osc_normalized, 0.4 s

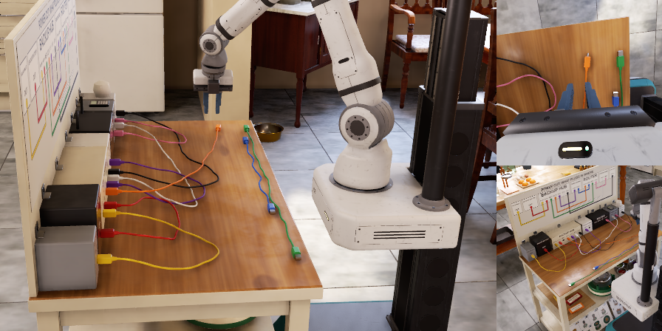R 430 -341 846, 0 -26 -97, -100 1 -1, 22. Base. Camera 555 1654 1471, -11 -92 -37, -99 11 3

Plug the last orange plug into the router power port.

[-0.116, -0.228, -0.165, -0.001, -0.004, -0.180, 0.60, 0.000, 0.000, 0.000]
